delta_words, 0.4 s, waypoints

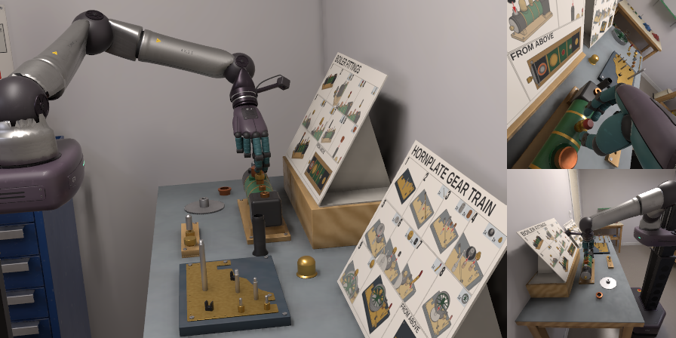R -13 445 1600, -1 100 1, 19 1 -98, 24, tips 15 28 125, 24 67 126, 6 67 125, -10 39 63, -21 39 58. Base. Camera 584, -2 27 96, 100 6 0

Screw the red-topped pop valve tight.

R left 2 up 1 near 3 ccw 60 open 1t500500500i500501500m500500500r500500501l500500502 B500500500
